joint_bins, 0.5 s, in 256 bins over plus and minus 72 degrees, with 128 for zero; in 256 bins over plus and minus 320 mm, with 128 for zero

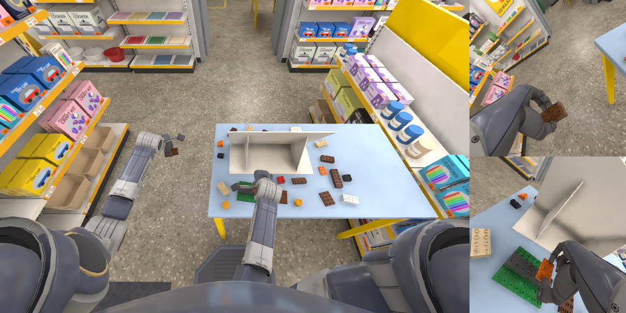R joints 76 -43 -60 100 -29 -42 -14, 411 -96 820, -1 -1 -100, 99 -10 0, 20, tips 17 22 106, 17 70 108, 6 45 64, -10 42 57, -22 41 51. L joints 48 34 -59 72 13 -58 28, 585 313 844, -1 0 -100, -96 -28 1, 25, tips 14 -27 124, 23 -67 125, 6 -67 125, -10 -43 56, -22 -41 51. Torso joints 664. Base. Head 0 56. Camera 104 2 1514, 56 0 -83, 0 -100 0

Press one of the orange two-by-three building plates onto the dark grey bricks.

128 127 128 126 127 130 130 46 128 128 128 128 128 128 128 128 128 128 128 128 128 128 128 128 128 128 128 128 128 128 28 128 128 128 128 128 128 128 128 128 128 128 128 128 128 128 128 128 128 128 128 128
